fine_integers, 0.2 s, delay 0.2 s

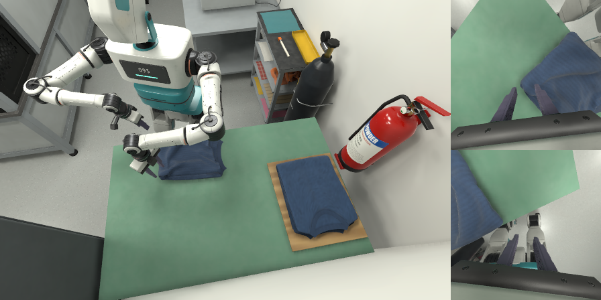R 231 -89 886, -24 6 -97, -22 -98 0, 40. L 452 78 882, -3 5 -100, -96 28 4, 48. Base. Camera 764 495 1823, -45 -12 -88, -22 98 -2
23130,-8875,88647,-30682,3443,3833,3989,45238,7794,88210,-18801,25047,899,4825,0,0,0

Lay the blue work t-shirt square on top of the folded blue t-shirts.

23120,-8870,88649,-30680,3443,3833,3989,45304,7310,88395,-15259,27410,1470,5225,-2,2,-1
